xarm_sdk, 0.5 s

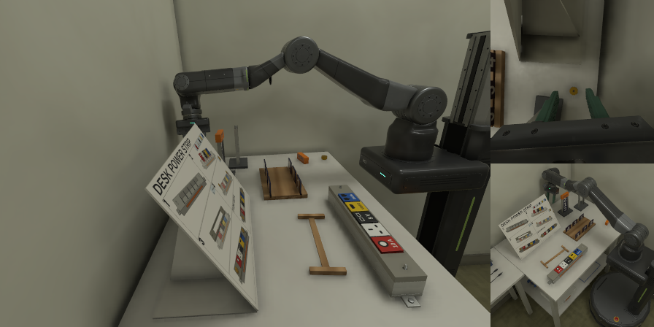R 810 2 141, -4 29 -96, 99 13 0, 46. Base. Camera 651 807 418, -1 -93 -37, -100 3 -6
arm.set_servo_cartesian([809.6, 1.8, 140.5, -179.8, -17.1, 97.7])
arm.set_gripper_position(356)
base.move(0.0, 0.0, 0.0)

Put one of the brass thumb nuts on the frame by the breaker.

arm.set_servo_cartesian([816.4, -4.6, 89.4, -180.1, -17.1, 97.7])
base.move(0.0, -0.1, 0.0)
